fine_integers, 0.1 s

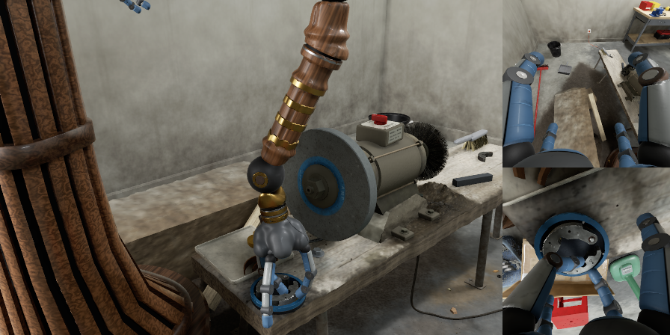R 136 -506 33, -4 -20 -98, -2 -98 20, 20, tips 0 -19 178, 122 0 174, 0 21 179, -122 0 174. L 641 196 726, 66 -56 -50, -13 -74 66, 195, tips 0 110 179, 110 0 179, 0 -110 179, -110 0 179. Base. Camera -606 -816 655, 82 44 -36, 45 -89 -6
13644,-50630,3280,29415,-323,-626,1954,0,-1858,17820,12233,8,17391,-21,2056,17927,-12151,-11,17375,64053,19563,72634,22289,1819,9191,19540,0,10968,17886,10977,-2,17882,-1,-10977,17882,-10976,-1,17882,0,0,0

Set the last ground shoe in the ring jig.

13779,-50437,4516,29499,-573,-706,1171,0,-1558,17620,14133,8,16091,-21,1256,17527,-14151,-11,16075,64074,19550,72626,22293,1825,9197,19540,0,10968,17886,10977,-2,17882,-1,-10977,17882,-10976,-1,17882,-3,12,1
